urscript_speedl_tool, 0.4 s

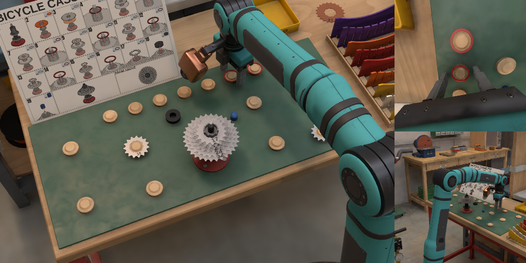R 69 1122 910, 0 100 0, 60 0 -80, 59. Camera 1143, -2 84 54, 100 2 0

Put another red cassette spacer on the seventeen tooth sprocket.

speedl(in_tool([0.000, 0.000, 0.002, 0.00, 0.00, 0.00]), a=5)
rq_move(184)
